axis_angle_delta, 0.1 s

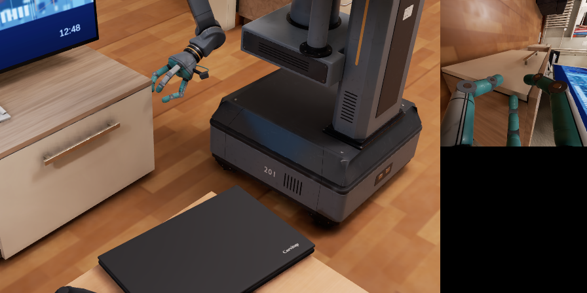R 328 387 321, -1 90 -44, 50 38 78, 41, tips 0 -29 146, 25 14 147, -25 14 146. Camera -889 1516 1327, 53 -61 -59, -74 -67 3

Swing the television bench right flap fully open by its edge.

position: -0.3 1.2 0.0; rotation: 0.05 0.01 1.00 0.2; gripper: 4.2; thumb: 0.0 0.0 0.0; index: 0.0 0.0 0.0; middle: 0.0 0.1 0.1
